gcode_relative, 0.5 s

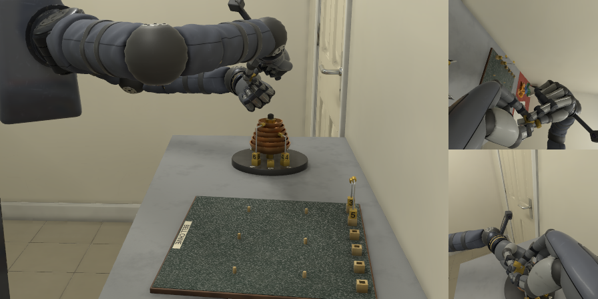R 472 -236 242, -9 72 -69, 93 30 19, 5, tips 15 32 124, 16 60 126, 6 45 63, -10 43 55, -22 42 51. L 475 -227 230, -65 -61 45, -36 77 52, 2, tips 15 -33 124, 16 -57 126, 7 -44 64, -10 -41 56, -22 -41 51. Base. Camera -248 -1460 491, 45 85 -29, 88 -47 0

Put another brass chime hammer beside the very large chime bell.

T1 G91 G1 X0.0 Y0.0 Z0.0 A0.0 B0.0 C0.0 S10.7
T1 M100 (thumb) -0.2 -2.6 0.1
T1 M100 (index) -0.6 3.4 0.2
T1 M100 (middle) 0.1 -1.5 5.8
T1 M100 (ring) 0.1 -2.5 5.6
T1 M100 (little) 0.0 -1.7 3.9
T2 G91 G1 X0.0 Y0.0 Z0.0 A0.0 B0.0 C0.0 S0.0
T2 M100 (middle) 0.1 -1.1 -0.5
T2 M100 (ring) -0.4 -1.2 -0.6
T2 M100 (little) -0.5 -1.3 -0.2
